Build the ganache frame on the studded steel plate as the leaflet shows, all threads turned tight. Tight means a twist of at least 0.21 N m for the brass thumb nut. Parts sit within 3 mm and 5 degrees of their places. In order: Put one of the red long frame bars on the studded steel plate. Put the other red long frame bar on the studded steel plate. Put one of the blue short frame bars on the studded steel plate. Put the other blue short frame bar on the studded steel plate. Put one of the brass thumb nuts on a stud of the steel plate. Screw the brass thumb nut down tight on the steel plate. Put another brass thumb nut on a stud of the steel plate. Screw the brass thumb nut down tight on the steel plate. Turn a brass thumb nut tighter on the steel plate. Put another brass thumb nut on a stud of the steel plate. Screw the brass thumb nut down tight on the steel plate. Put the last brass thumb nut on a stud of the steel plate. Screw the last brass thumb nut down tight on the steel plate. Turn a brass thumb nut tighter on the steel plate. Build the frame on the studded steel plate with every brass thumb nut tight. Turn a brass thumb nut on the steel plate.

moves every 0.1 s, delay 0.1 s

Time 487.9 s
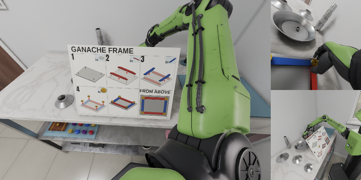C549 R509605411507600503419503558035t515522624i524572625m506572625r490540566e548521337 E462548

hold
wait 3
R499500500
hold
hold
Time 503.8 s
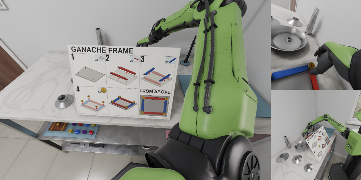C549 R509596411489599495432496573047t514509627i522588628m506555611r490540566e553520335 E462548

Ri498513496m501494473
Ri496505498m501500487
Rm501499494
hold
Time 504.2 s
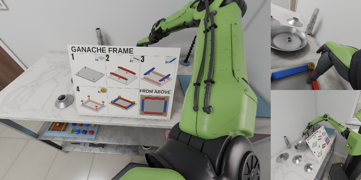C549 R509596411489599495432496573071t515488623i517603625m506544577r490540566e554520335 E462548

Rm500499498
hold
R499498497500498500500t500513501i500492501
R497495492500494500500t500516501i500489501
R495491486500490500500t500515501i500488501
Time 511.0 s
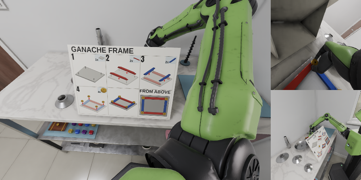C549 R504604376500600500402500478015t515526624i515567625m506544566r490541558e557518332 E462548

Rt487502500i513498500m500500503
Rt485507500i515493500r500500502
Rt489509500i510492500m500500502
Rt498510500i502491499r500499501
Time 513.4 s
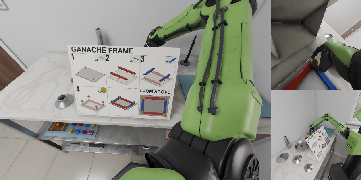C549 R504604376500600500402500478010t499529624i531564625m506544572r490541564e557518332 E462548

Rt509513499i493487497
Rt512508500i494491497
hold
Rt511507499i494492497
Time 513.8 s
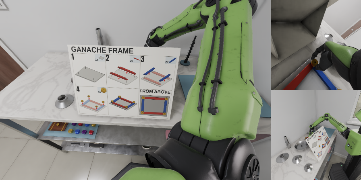C549 R504604376500600500402500478002t501534624i529559625m506544572r490541564e557517332 E462548

Rt512507498i493492496
Rt513507498i492492497
Rt514508497i493492496
Rt514510497i493491496
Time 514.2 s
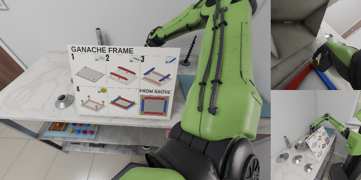C549 R504604376500600500403500478007t504531624i524562626m506544572r490541564e557518332 E462548

Rt514511497i494490496
Rt513512497
Rt509511497i498488497
Rt508506498i499493498
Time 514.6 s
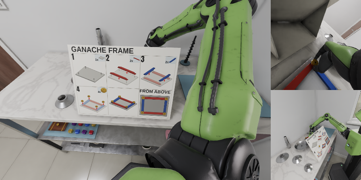C549 R504604376500600500403500478010t510529624i516565625m506544572r490541564e557518332 E462548

Rt507497500i499501500
Rt507494500i499505500
Rt505495500
hold
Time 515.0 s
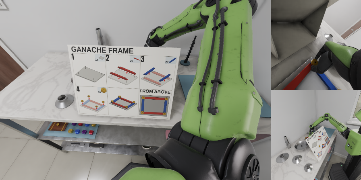C549 R504604376500600500402500478016t516525624i515568625m507544572r490541564e557518333 E462548

Rt499499500i501501500
Rt498500500
Rt499500500i499500500
Rt499500501i499500500m500500502r500500501
Rr500500502
Rt500498501i501502500r500500502
Rt500490500i501511500
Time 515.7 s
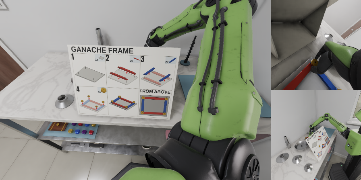C549 R504604376500600500402500478019t515523624i514570625m507544573r490540564e557518332 E462548

Rt500488500i501512500
Ri500510500
hold
hold
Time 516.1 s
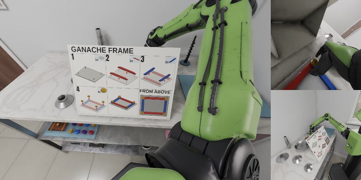C549 R504604376500600500402500478035t515512624i515582626m507544574r490540566e557518332 E462548

R502500500
R503500501500499500500
R503500501500499500500
R503500501500499501500
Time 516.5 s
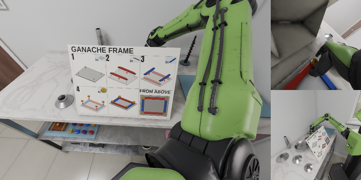C549 R504604376500600499403500477038t515511624i515583626m507544574r490540566e557518333 E462548

R503500500
R502500500499499500500
R501499500
R500500500500500500500
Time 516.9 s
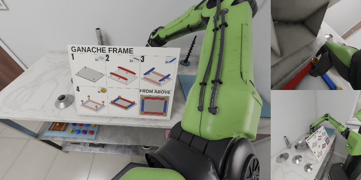C549 R506604377499600499403499476038t515511624i515583626m507544574r490540566e558519333 E462548

hold
hold
Rt500499500i500502500m500500502
Rt500493501i502508501m499502516
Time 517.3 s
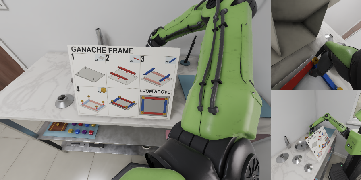C549 R506604377499600499403499476038t515511624i515583626m507544574r490540566e558519333 E462548

Rt500485500i505516500m498514536
Rt500480499i506518499m499545547
Rt500484498i506511499m501559535
Ri504508498m502543515
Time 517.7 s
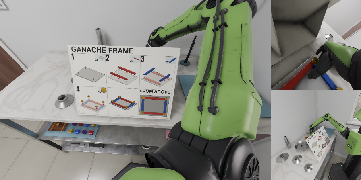C549 R506604377499600499403499476066t515497625i519598626m505557610r490540566e558519333 E462548

Rm502537506
Rm501517499
Rt500501501i501498501m500499500
R497498498501499499500t500509501i500486501m500488500
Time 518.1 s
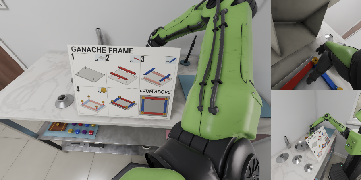C549 R506604376499600499403499476096t515488623i523606624m507604625r490540566e558519332 E462548

R492500498503497498500t500512501i500484501m499488500
R492501499504493498500t500514501m500488500
R496500499504491498500i500490500m500488500
R500500499503490498500i500488500m500488500
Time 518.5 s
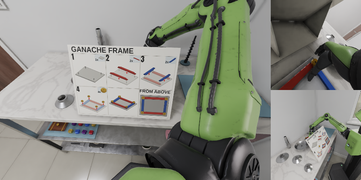C549 R504604376501600503404502471078t515499625i523590625m506593625r490540566e555517333 E462548

R501500499502490498500t500502498i500488500m500488500
R500500500502490498500t500509500i500489500m500488500
R499500499502490498500t500511500i500495500m500495500
R499500499502490498500t500511500i500495500m500495500
